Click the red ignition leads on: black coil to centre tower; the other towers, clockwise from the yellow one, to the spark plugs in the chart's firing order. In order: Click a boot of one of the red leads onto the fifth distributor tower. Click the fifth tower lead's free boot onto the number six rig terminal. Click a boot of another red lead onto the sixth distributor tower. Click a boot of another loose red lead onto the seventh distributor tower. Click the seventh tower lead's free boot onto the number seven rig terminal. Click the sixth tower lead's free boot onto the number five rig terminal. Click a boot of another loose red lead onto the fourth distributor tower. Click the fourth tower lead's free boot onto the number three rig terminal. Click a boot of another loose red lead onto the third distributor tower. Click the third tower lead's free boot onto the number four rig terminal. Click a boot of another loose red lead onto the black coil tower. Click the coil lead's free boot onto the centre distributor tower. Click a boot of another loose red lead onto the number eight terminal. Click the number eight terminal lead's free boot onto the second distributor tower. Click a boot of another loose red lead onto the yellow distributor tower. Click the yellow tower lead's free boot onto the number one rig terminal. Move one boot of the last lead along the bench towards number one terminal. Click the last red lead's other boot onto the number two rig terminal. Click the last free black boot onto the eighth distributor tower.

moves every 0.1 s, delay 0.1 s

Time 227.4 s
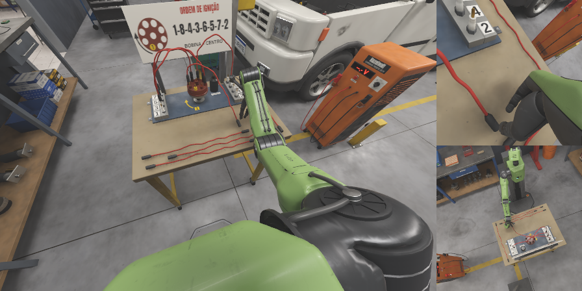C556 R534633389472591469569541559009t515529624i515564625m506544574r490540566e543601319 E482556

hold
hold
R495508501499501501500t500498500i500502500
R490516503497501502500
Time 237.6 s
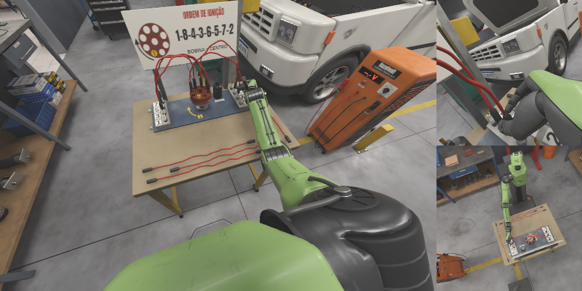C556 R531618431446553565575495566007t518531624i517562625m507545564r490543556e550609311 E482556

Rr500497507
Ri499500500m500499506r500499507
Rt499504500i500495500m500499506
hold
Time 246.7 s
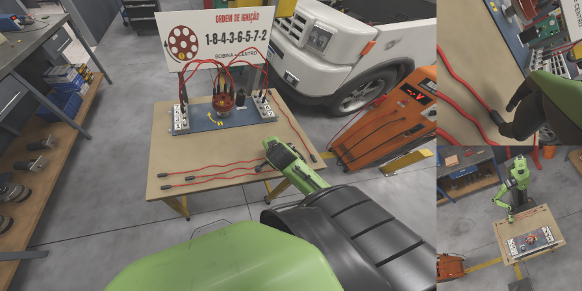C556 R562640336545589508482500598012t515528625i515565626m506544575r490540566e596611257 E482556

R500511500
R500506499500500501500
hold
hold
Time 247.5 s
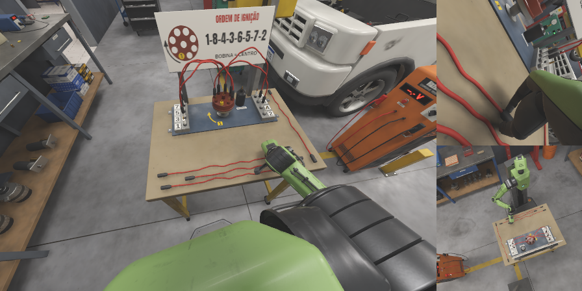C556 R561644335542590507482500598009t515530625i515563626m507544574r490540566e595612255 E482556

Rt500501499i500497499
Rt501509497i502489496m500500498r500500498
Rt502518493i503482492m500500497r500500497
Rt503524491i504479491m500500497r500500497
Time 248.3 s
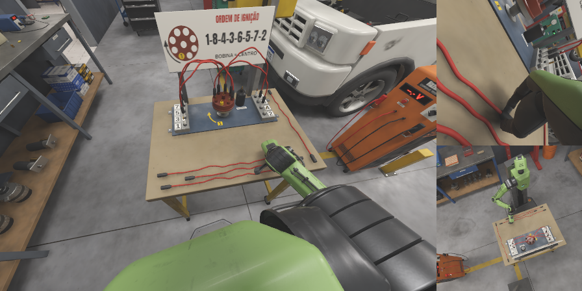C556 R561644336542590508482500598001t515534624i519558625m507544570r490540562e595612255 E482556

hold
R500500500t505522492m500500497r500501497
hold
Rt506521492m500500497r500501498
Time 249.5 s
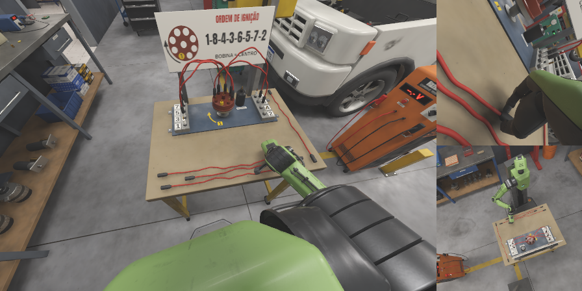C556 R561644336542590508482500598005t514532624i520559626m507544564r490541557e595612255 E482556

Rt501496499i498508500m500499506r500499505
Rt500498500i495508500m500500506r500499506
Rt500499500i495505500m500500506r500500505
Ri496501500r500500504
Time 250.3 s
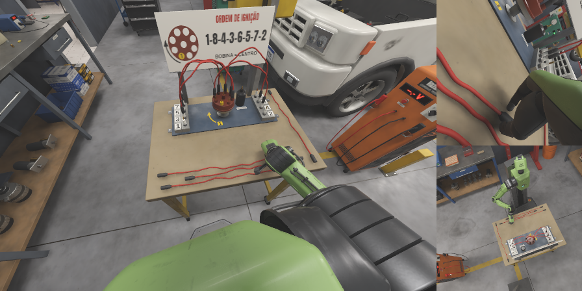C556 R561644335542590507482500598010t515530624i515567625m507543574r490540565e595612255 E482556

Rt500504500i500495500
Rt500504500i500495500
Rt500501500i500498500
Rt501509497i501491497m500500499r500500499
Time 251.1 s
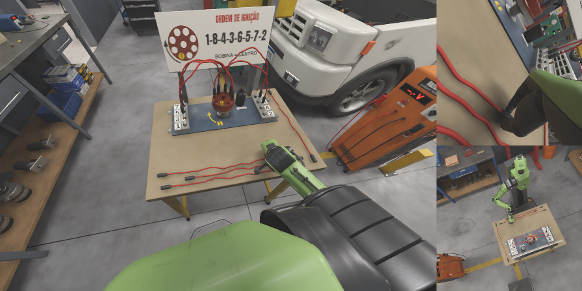C556 R561644335542590507482500598001t515536624i516560625m507543572r490540563e595612255 E482556

Rm500500497
Rm500500497r500500497
hold
R500493501501499499500m500500497r500501497
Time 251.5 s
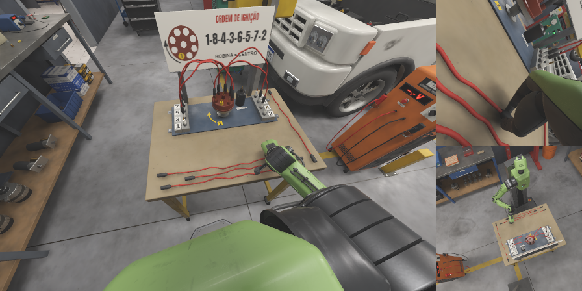C556 R561644335542590507482500598001t515536624i516560625m507544568r490540559e595612255 E482556

R500481502504497497500
R494474506507497500500m500500497
R484476512509500508500m500500497r500501499
R476481518511503515500
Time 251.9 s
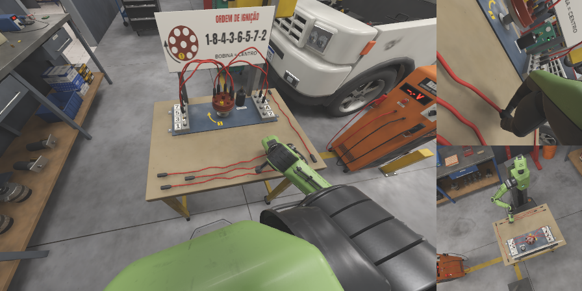C556 R560638337543589513479496598001t515536624i516560625m507544565r490541557e598610257 E482556

R472485521511505519500m500501498r500501499
R471487524510506521500
R470487526510507523500
R472486531511508525500
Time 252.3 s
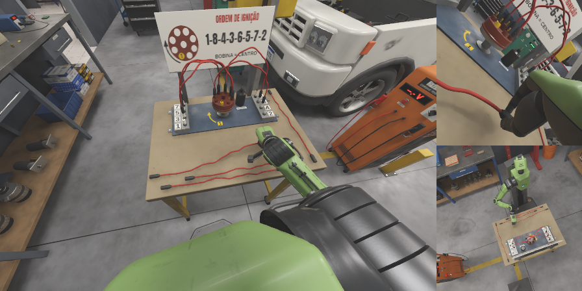C556 R547631347518595527491474596001t515536624i516560625m507545562r490542556e591615260 E482556

R475486537510509526500
R480485543510510526500
R484484549510511527500
R489484553509512527500
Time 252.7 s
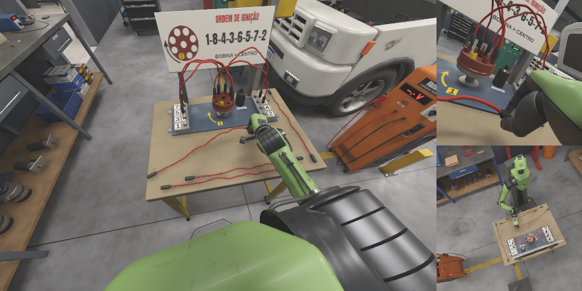C556 R536624364487591540517462591001t515536624i516560625m507545562r490542556e580621267 E482556

R494483556508512527500
R499482559508512527500
R503482560508512527500
R507481559507512527500
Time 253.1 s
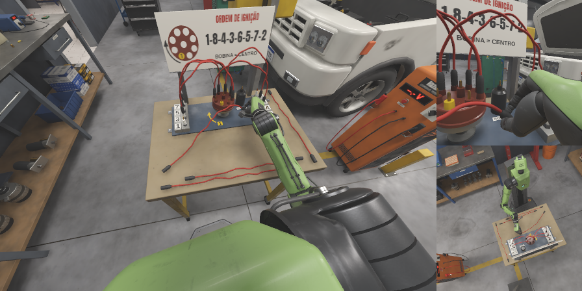C556 R532617388463575555547464581001t515536624i516560625m507545562r490542556e571622280 E482556

R509480556506512527500
R510479553506511526500
R511480550506510525500
R510484544504509524500
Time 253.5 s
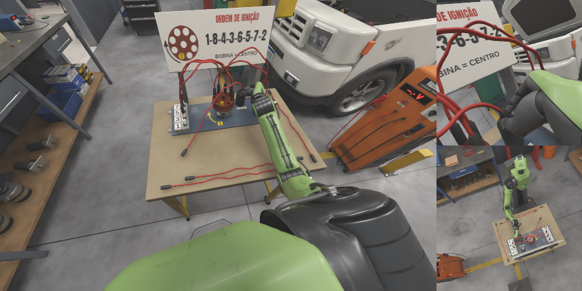C556 R534608412448552568570480569001t515536624i516560625m507545562r490542556e564618295 E482556

R507491538502508521500
R503500529500506516500
R500508518497503509500
R499510508497502504500
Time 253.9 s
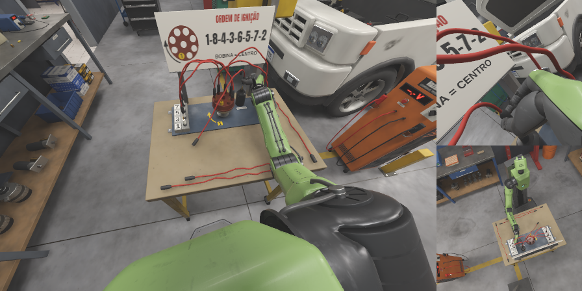C556 R536605425443536574578498562001t515536624i516560625m507545562r490542556e558612305 E482556

R499506502
hold
hold
hold
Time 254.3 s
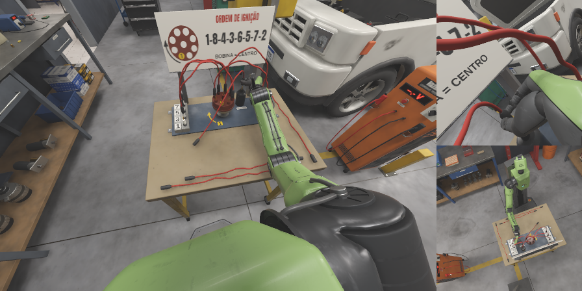C556 R535608428442535573579502561001t515536624i516560625m507545562r490542556e556611307 E482556

R500501499498501500500
R500503498497501501500
R500504498
R500504499499500500500
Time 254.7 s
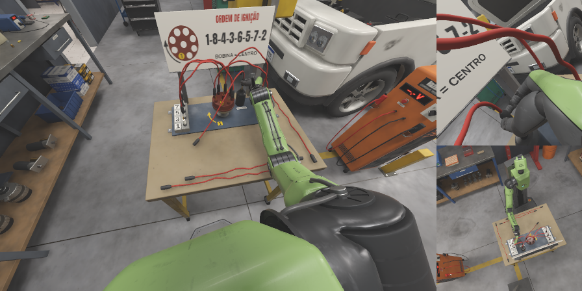C556 R535609427443537573580504560001t515536624i516560625m507545562r490542556e556611307 E482556

R500504500
R499504500
R499504500
R500503500
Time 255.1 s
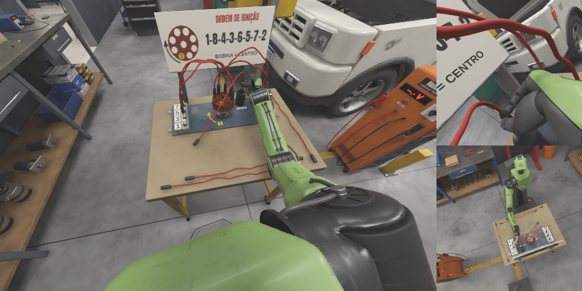C556 R535610427443537573580505560001t515536624i516560625m507545562r490542556e556612307 E482556

R500502500
hold
hold
hold
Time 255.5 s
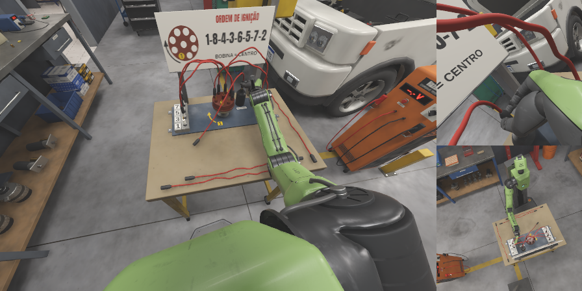C556 R535611427443537573580505560001t515536624i516560625m507545562r490542556e556612307 E482556

R500503501497501500500t504526489i505475489r500501500
R500506502494502501500t504527488i505473488
R499509502494502501500
R499512501494502501500
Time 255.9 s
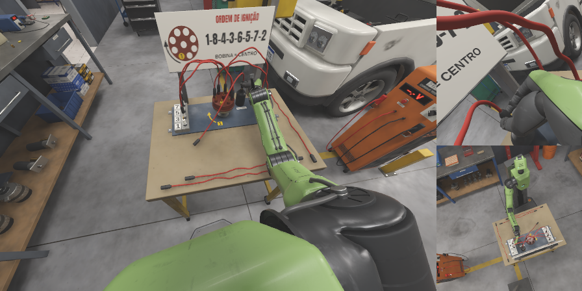C555 R535612428444540572581508559001t516536624i516560625m507545562r490543556e555611308 E482556

R499513501
R499514501497500500500
hold
hold
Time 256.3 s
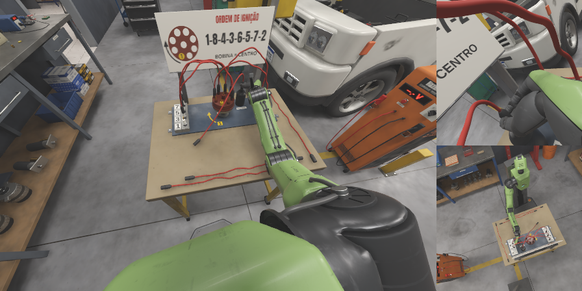C555 R535613428444542572581510558001t517536624i516560625m507545562r490543556e554611309 E482556

hold
hold
hold
Rt501526488i504474488
R500506502t501513496i502487496
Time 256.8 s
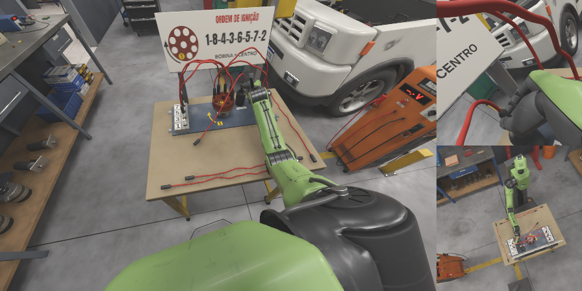C555 R535613428444542572581510558001t517536624i516560625m507545562r490543556e554611309 E482556

R500502503t500499500i499500500
R500501503t500498500i499502500
R500500502499500500500t500498500i499503500
R500494501t500499500i500503500
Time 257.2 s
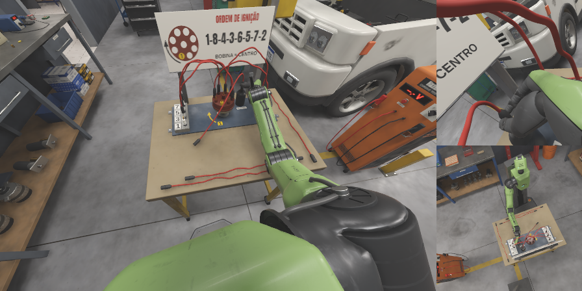C556 R535614428444543571581510557004t517534624i516561625m507545562r490543556e554610309 E482556

R500488500500501500500i500501500
R500490500i500499500
Rt500500499
Rt500498500i499500500m500499504r500499503
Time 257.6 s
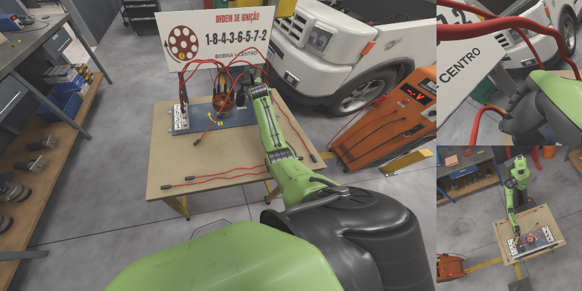C556 R535610428445543572582511557007t517532624i516563625m507545562r490543556e554610310 E482556

Rt499497500m500498507r500498506
Rt498502500i500496500m499499511r500497510
R499499500t498504500r500498507
Rt499504500i500495500
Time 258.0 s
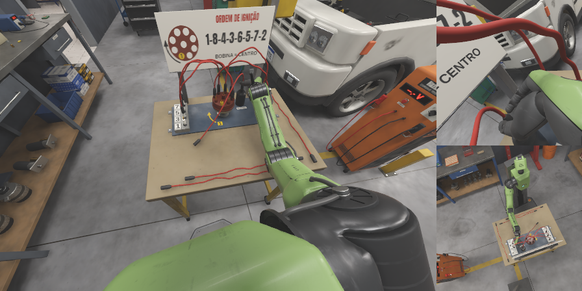C556 R535610428445543571582511557007t516531624i515563625m507543568r490541560e554610310 E482556

Rt500499500i500495500
R499500500500500500500t501500500i500499500
Rt502515495i503486494m500500499r500501499
Rt503523492i504479490m500500497r500500497
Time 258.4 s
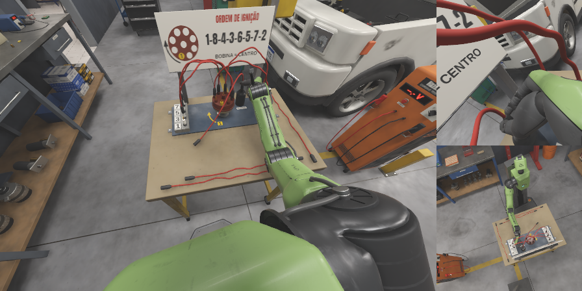C556 R535610428445543571582511557004t515532624i516558626m506543574r490540566e554609310 E482556

hold
R500501500m500500497r500500497
R500503500t502522492i503480491m500500497r500500497
R500507500t502523491i503479491m500500497r500500497
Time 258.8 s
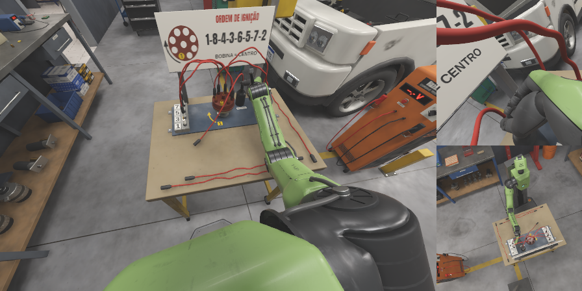C556 R535610428445543571582511557000t515535624i517556625m506543571r490540563e554609310 E482556

R499511500t503526489i504476489m500500497r500500497
R499515500499499500500t503530486i505472485m500500497r500501497
R498518500t504535483i506468482m500500497
R498521500t505538479i507464477m500500497r500501498
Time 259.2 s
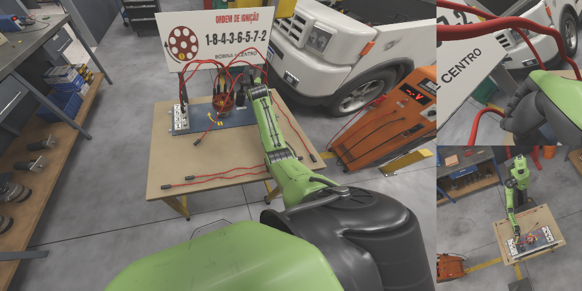C555 R535611429444542572581510557000t516535624i517556625m506544568r490540559e554610310 E482556

R497524499497499500500t505542476i508461474m500500497r500501498
R496527499t505543473i508459471m500501498
R496529499496499499500t505543474r500501499
R495531499495499499500m500501499
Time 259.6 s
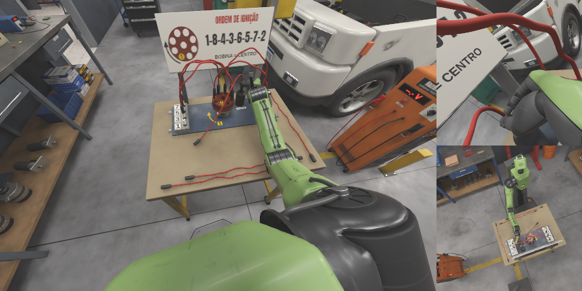C555 R534611429443539572581509559000t517538623i517558625m506544564r490542556e553611310 E482556

hold
R497527500
hold
hold
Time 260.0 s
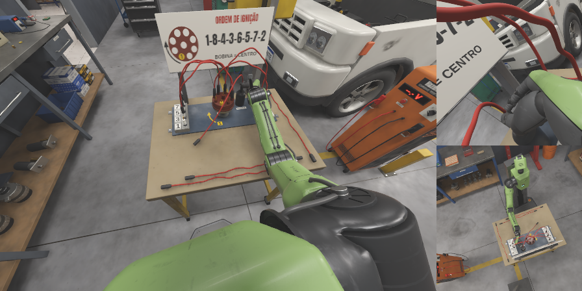C555 R534612429443539572580508559000t518543622i518562626m506545563r490543556e553611310 E482556

hold
R499520501494501500500t504535477i507452470r500501500
R500514502t502525486i505461480m500499503r500500502
R501509503495502500500t498503498i500484494m500499506r500498506
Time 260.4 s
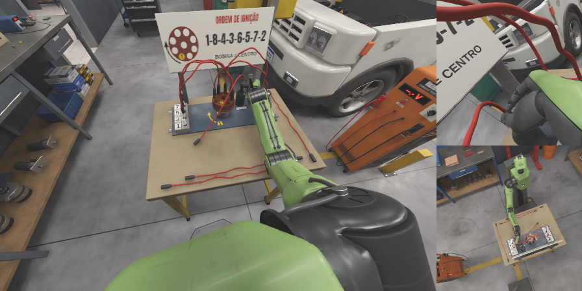C555 R534612429443540572580508559000t518543622i518562626m506545563r490543556e553611310 E482556

R502504503t498486502i498503500m500498508r500498506
R501503502t498485502i498508500m500500505r500499506
R501501500t498486501i498510500m500500502r500499505
R505494493500501500500t499493500m500500502
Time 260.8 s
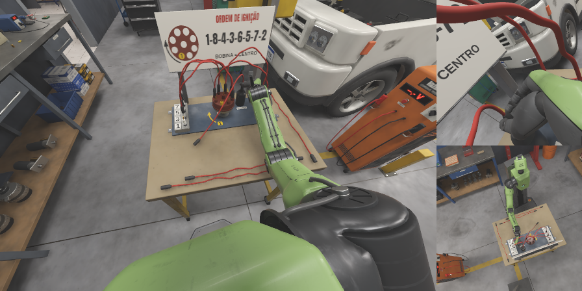C556 R535613428444543571581510557007t516531624i516563625m506543570r490541562e554610309 E482556

R509490484501501498500t500499500i500501500m500500502
R508492477502498493500m500500502
R503494474504494488500m500500502
R497497475504491485500t500501500
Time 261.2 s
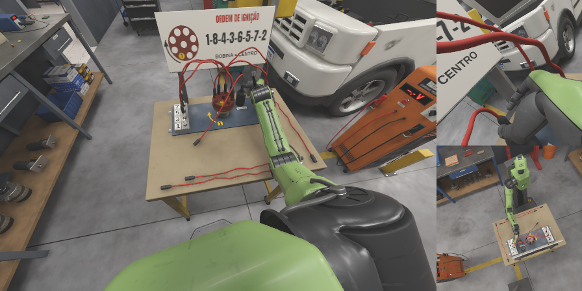C556 R538610423446544572582506557016t515525624i516569625m506543572r490540566e558612305 E482556

R493499476505490483500
R491501473504489482500
R490504469503489481500i499500500
R491508464500490480500
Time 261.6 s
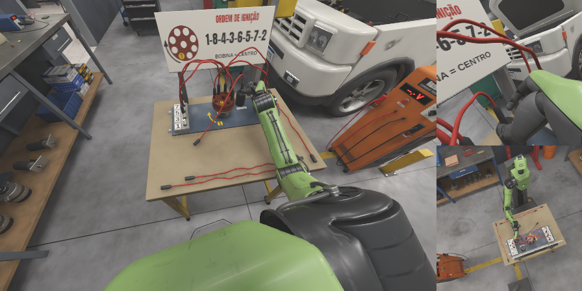C556 R536610412449553567572484568015t515525624i516568625m506543574r490540566e564617297 E482556

R492513459497491479500t500501500i500498500
R493515456495491479500t500510498i501490498r500500499
R492514457494491479500t500502500i500497500r500500501
R486510465491492480500t501508498i501493498r500500499
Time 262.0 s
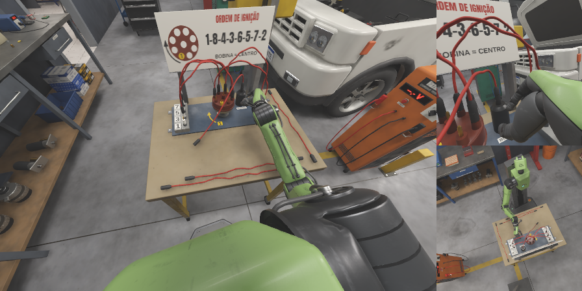C556 R534614397456567560557468576014t515526624i515567625m506543574r490540566e569620286 E482556

R479504475489492480500t502518494i503483494m500500497r500500497
R472499481487490481500t500503499i500497499m500501500r500501500
R468495482485488482500t501512496i502489496m500500498r500500499
R466491480484485483500t499489504i498511504m500500502r500500502
